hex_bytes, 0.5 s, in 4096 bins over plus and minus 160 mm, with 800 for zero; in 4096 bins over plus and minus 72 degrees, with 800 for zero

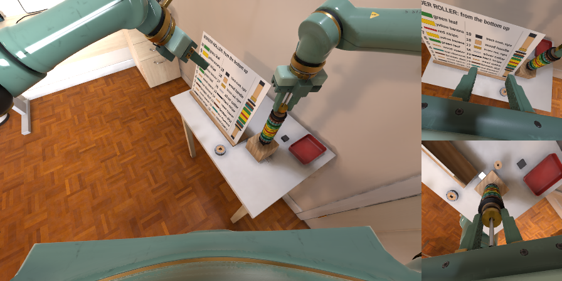R 218 355 343, 0 100 0, 100 0 2, 31. L -35 263 433, 53 76 37, 57 0 -82, 48. Base. Camera 1331, 0 85 53, 100 0 0

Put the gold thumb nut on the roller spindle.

80A7FD8047FF80AE95CF18008008008008008008F3800800800
